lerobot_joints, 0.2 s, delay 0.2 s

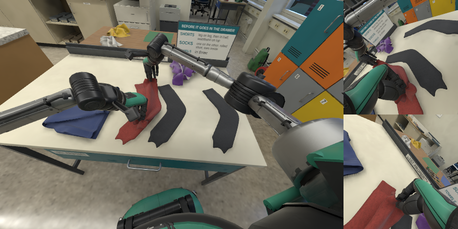R joints 82 24 -67 71 47 -68 37, 693 -86 860, -1 0 -100, 99 13 -1, 0, tips 14 40 125, 21 51 126, 5 51 126, -13 47 122, -27 49 109. L joints 81 42 -77 121 58 -64 32, 448 -8 861, 0 -1 -100, -66 75 0, 0, tips 13 -39 125, 21 -50 125, 3 -50 125, -13 -47 122, -28 -49 109. Torso joints 189. Base. Head -17 41. Camera 163 -25 1227, 58 -22 -79, -29 -96 6
{"right_j1.pos": 82.1, "right_j2.pos": 23.6, "right_j3.pos": -66.8, "right_j4.pos": 70.8, "right_j5.pos": 47.2, "right_j6.pos": -68.2, "right_j7.pos": 37.1, "right_grip.pos": 0, "right_thumb_x.pos": 14.4, "right_thumb_y.pos": 39.6, "right_thumb_z.pos": 124.8, "right_index_x.pos": 21.4, "right_index_y.pos": 51.0, "right_index_z.pos": 125.9, "right_middle_x.pos": 4.8, "right_middle_y.pos": 50.9, "right_middle_z.pos": 125.5, "right_ring_x.pos": -12.9, "right_ring_y.pos": 47.3, "right_ring_z.pos": 121.7, "right_little_x.pos": -27.3, "right_little_y.pos": 49.3, "right_little_z.pos": 109.4, "left_j1.pos": 80.7, "left_j2.pos": 41.6, "left_j3.pos": -77.4, "left_j4.pos": 121.4, "left_j5.pos": 57.6, "left_j6.pos": -64.2, "left_j7.pos": 32.2, "left_grip.pos": 0, "left_thumb_x.pos": 13.2, "left_thumb_y.pos": -39.5, "left_thumb_z.pos": 124.7, "left_index_x.pos": 21.2, "left_index_y.pos": -49.7, "left_index_z.pos": 125.5, "left_middle_x.pos": 3.4, "left_middle_y.pos": -50.3, "left_middle_z.pos": 125.3, "left_ring_x.pos": -12.8, "left_ring_y.pos": -47.4, "left_ring_z.pos": 121.8, "left_little_x.pos": -28.0, "left_little_y.pos": -49.1, "left_little_z.pos": 109.0, "t1.pos": 188.5, "forward.pos": 0.0, "left.pos": 0.0, "turn_left.pos": 0.0, "pan.pos": -17.2, "tilt.pos": 41.3}

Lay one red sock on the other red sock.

{"right_j1.pos": 82.0, "right_j2.pos": 18.3, "right_j3.pos": -70.3, "right_j4.pos": 64.1, "right_j5.pos": 45.7, "right_j6.pos": -63.8, "right_j7.pos": 38.9, "right_grip.pos": 0, "right_thumb_x.pos": 20.5, "right_thumb_y.pos": 78.7, "right_thumb_z.pos": 103.1, "right_index_x.pos": 18.6, "right_index_y.pos": 27.7, "right_index_z.pos": 115.0, "right_middle_x.pos": 5.0, "right_middle_y.pos": 40.0, "right_middle_z.pos": 119.7, "right_ring_x.pos": -12.9, "right_ring_y.pos": 47.2, "right_ring_z.pos": 121.7, "right_little_x.pos": -27.3, "right_little_y.pos": 49.8, "right_little_z.pos": 109.3, "left_j1.pos": 78.7, "left_j2.pos": 46.3, "left_j3.pos": -80.0, "left_j4.pos": 120.5, "left_j5.pos": 56.8, "left_j6.pos": -58.4, "left_j7.pos": 28.6, "left_grip.pos": 0, "left_thumb_x.pos": 20.5, "left_thumb_y.pos": -77.9, "left_thumb_z.pos": 103.1, "left_index_x.pos": 18.8, "left_index_y.pos": -28.3, "left_index_z.pos": 114.7, "left_middle_x.pos": 4.9, "left_middle_y.pos": -40.3, "left_middle_z.pos": 120.1, "left_ring_x.pos": -12.7, "left_ring_y.pos": -47.5, "left_ring_z.pos": 121.8, "left_little_x.pos": -27.1, "left_little_y.pos": -49.8, "left_little_z.pos": 108.9, "t1.pos": 187.5, "forward.pos": 0.0, "left.pos": -0.1, "turn_left.pos": 0.0, "pan.pos": -17.2, "tilt.pos": 41.2}
